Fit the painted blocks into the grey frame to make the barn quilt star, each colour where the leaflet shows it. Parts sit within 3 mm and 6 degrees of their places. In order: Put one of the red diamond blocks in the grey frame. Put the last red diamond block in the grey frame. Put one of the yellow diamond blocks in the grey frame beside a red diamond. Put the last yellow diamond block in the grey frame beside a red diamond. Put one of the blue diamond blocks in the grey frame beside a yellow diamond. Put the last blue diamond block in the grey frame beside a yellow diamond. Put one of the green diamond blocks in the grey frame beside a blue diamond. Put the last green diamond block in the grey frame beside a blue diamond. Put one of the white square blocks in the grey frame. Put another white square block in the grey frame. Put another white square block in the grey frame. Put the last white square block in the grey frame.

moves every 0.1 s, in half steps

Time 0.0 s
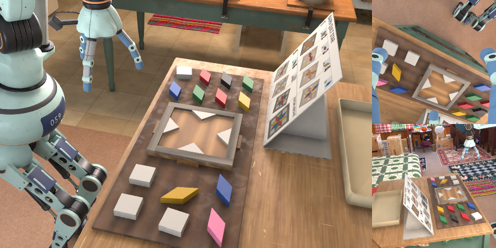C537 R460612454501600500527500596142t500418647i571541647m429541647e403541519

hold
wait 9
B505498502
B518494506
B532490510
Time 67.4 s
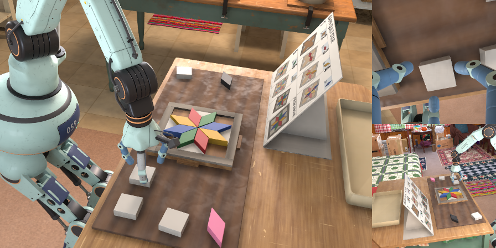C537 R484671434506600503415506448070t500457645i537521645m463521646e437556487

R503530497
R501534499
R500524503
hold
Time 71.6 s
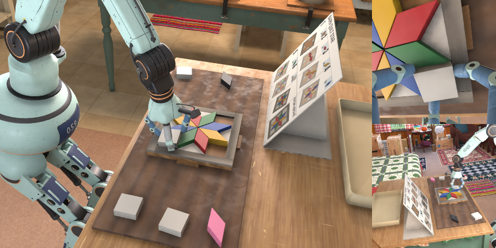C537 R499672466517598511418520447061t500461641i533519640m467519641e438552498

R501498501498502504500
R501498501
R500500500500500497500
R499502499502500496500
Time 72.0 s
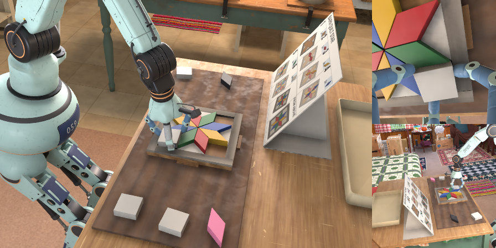C537 R499672466517598511417520448061t500461641i533519640m467519641e438552498

hold
hold
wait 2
R499498501498498504500
R500498503495498507500
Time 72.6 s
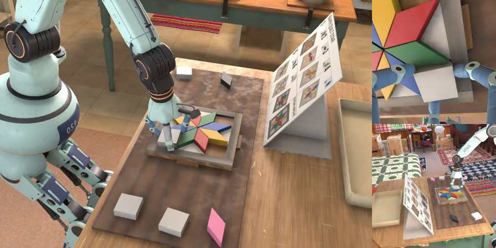C537 R499672466516598511417519447061t500461641i533519640m467519641e438552498

R501500501497500500500
R501502499500500494500
R499502499502500496500
hold
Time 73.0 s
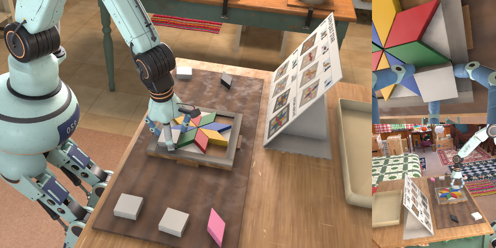C537 R499672466517598510418520447061t500461641i533519640m467519641e438552498

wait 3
Rt500502499i498499499m502499499
Rt500499500i499500500m501500500
Rt500498503i502501503m498501503
Rt500496505i503502505m497502505
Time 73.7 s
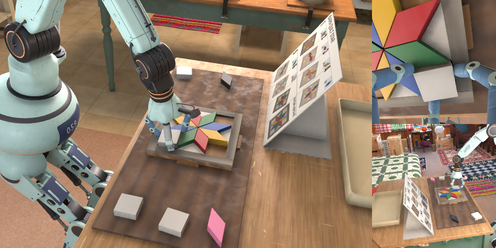C537 R499672466517598510418520447064t500458643i534520642m466520642e438552498

hold
Rt500499502
R500502500i502501501m497502502
R500500500i503501501m496502502
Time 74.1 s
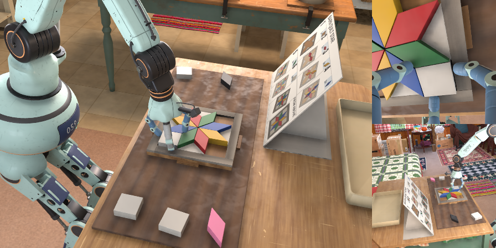C537 R499671466517598510417519447066t500457646i535521645m466520645e438552499

R497488497i503501501m495502502
R494472487
R484466458500500503500i500501500m499501500
R472474421498500504500t500500499m501500499
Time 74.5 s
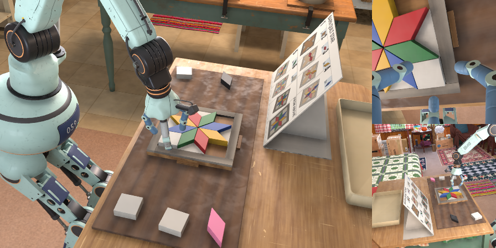C537 R496666459516598510417519447070t500457646i537522645m462522646e435551498

R462488394497502505500
R456498381495502507500
R454500377495500507500
R453500378495500507500i500499500
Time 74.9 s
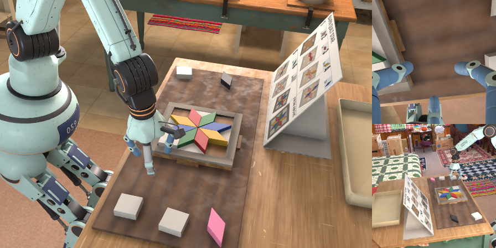C537 R488665436512599508416514447070t500457645i537522645m463521645e435555488

R456502381495502507500
R458508387494502508500
R467516412
R480526445496500504500
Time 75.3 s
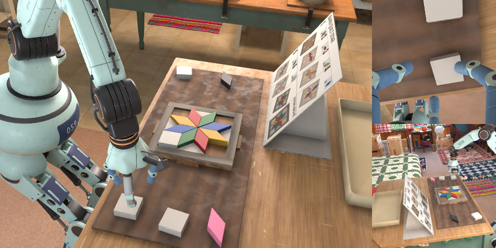C537 R478667411507600505415509448069t500457645i537521645m463521645e435562475

R490526474496500504500
R498512491
hold
hold
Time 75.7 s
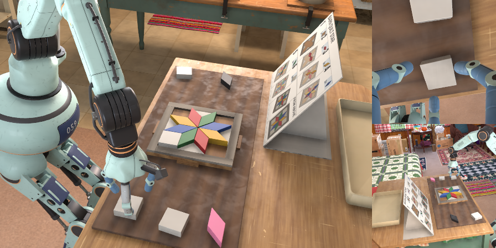C537 R478670409506600503415507447069t500457645i537521645m463521645e436565472

hold
R501512499
R501522499
R501530499
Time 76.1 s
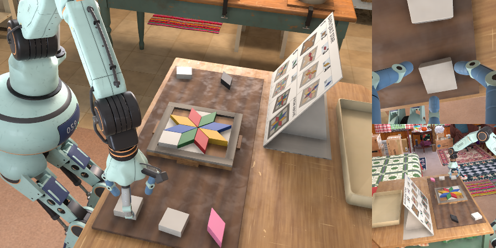C537 R478673409506600503415507447069t500457645i537521645m463521645e437566471

R500534500
R500524500
hold
hold
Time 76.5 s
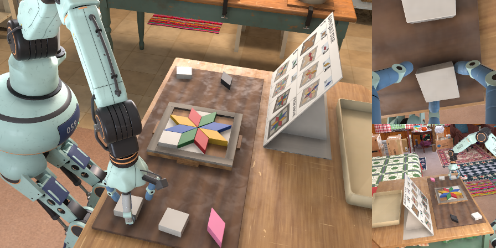C537 R478677409506600503415507447070t500457645i537521645m463521645e438568470

Rt500504496i496498494m504497494
Rt500506494
Ri496498494m504498494
Rt500503498i499500500m500500501
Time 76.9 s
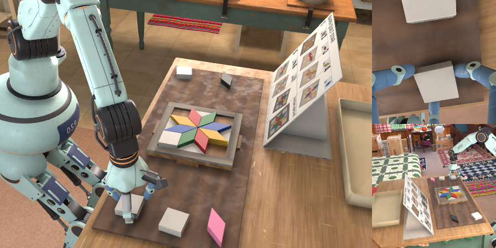C537 R478677409506600503415507447062t500461640i534520639m466520640e438568470

Rt500503501i497498501m503498501
hold
R500496500t500503499i496497499m505497498
R500476500
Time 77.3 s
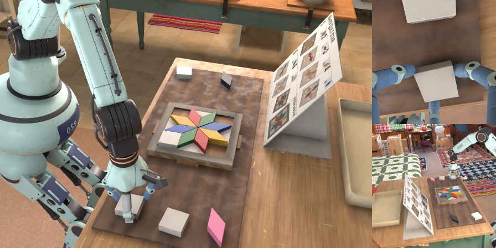C537 R478676409506600503415507447061t500461641i533520641m467519641e438568470

R505454506500494500500
R531446529500478500500
R562454554501460499500
R584472573504444499500
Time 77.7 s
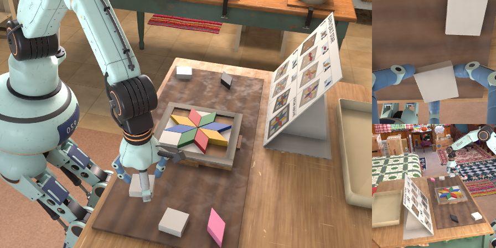C537 R487665417506600505429507430061t500461640i533520641m467519640e438564476

R593490583506432500500
R596500586504422499500
R597502588504416499500
R597500588506416500500
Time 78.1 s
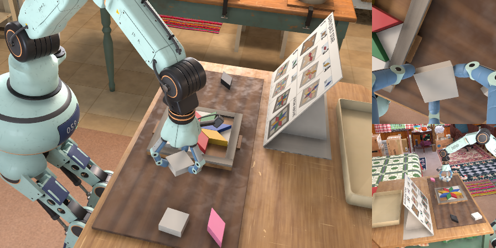C537 R508665437500600510481510402061t500461640i533520641m467519640e448566482

R596500586507416499500
R593502583506420497500
R584506575504430499500
R561514556504442499500
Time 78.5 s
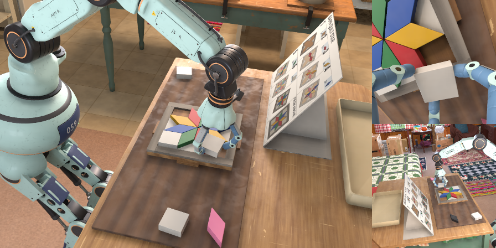C537 R527666454494599512538513408061t500461640i533519641m467519640e459574488

R538520533504454499500
R518514514501474499500
hold
hold
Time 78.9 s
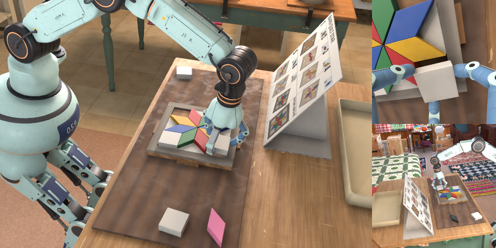C537 R531668457493599511553513416061t500461640i533519641m467519640e463578489

hold
R497510503499502496500
R495518507499502493500
R494512508
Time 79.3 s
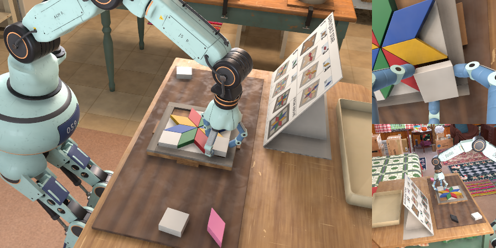C537 R530670458496599511552512416061t500461640i533519641m467519640e462577490

R494504508
R498504504503500500500
R500506500507500505500
R501506499508500506500
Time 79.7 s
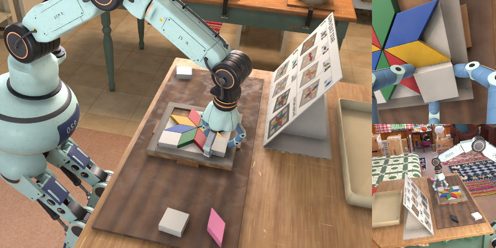C537 R530671459495599513552514416061t500461640i533519641m467519640e462577489

R501506499508500506500
R499504499505500503500
hold
hold
hold
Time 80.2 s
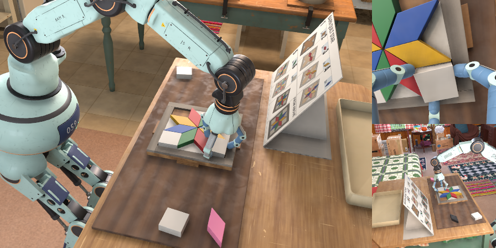C537 R530672459492598517552519417061t500461640i533519641m467519640e464580488

hold
Rt500502500m502498500
Rt500501500i499499500m501499500
Rt500499501i501501501m499501501
Rt500497504i503502504m497502504
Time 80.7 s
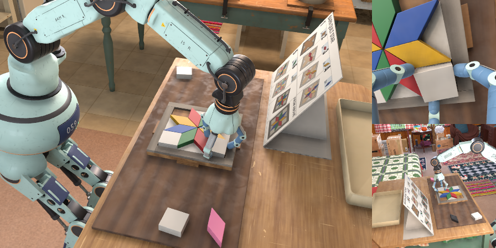C537 R530672459492598517552519417063t500460641i534520641m467520641e464580488

Rt500497504i503502504
Rm497502504
Ri502501502
Rm496502502
Rm495503502
R500502500i503501501
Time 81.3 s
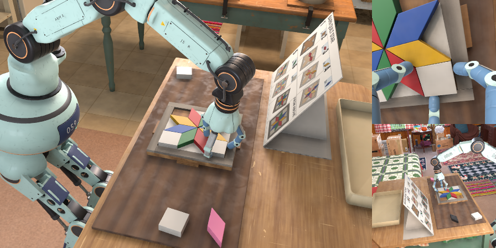C537 R530671459492598517552518417065t500457645i535521645m467520644e463580488

R500498500m494504502
R497482494i503501501m494504502
R492468483499502499500i500501500
R477468453499504499500i499500500m499500500
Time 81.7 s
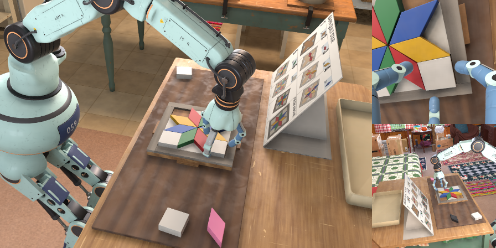C537 R529669458492598517552518416072t500457645i538522646m462523646e462578487

R462480424497504500500m502498499
R455490401496504498500
R452496395493506498500
R451500394493506498500
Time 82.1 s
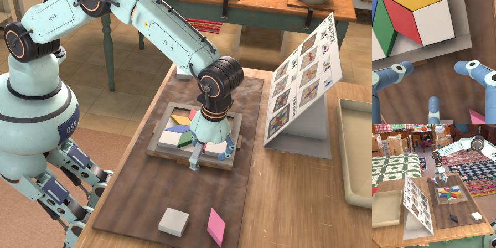C537 R521664440494599514549515414070t500457645i537522646m463522645e457578480

R449502392493506498500
R451500394493506498500
R451500397493506498500
R454506404493506498500
